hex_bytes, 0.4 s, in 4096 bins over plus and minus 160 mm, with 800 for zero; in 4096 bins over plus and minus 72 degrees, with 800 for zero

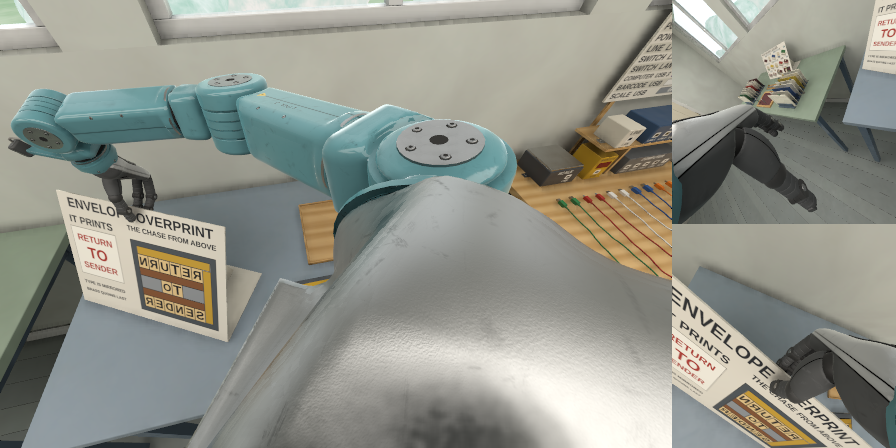R -427 432 384, -11 91 -41, 24 42 88, 5, tips 15 35 124, 24 54 126, 7 55 125. L -468 306 -235, 0 100 0, 94 0 -34, 96, tips 15 12 123, 21 -106 124, 4 -106 125. Base. Head -70 51. Camera 685, 0 77 63, 100 0 0

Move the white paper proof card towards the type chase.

800800800800800800FFF80283D7F58028097F78017F6803800800800800800800000800800800800800800800800800800800800800800
